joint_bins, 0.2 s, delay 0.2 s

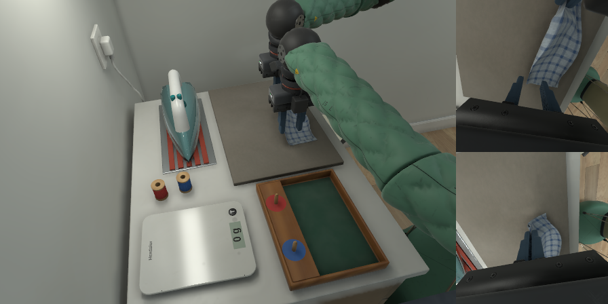R joints 19 54 -29 116 -124 99 126, 629 -394 74, 0 -1 -100, -100 -2 0, 2. L joints 58 3 -82 89 57 -94 -6, 637 -264 61, 0 0 -100, -100 -2 0, 35. Torso joints 784. Base. Camera 867 286 566, -8 -70 -71, -98 18 -6

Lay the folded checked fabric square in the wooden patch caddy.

128 128 128 128 128 128 128 3 125 127 126 123 126 131 126 81 128 128 128 128
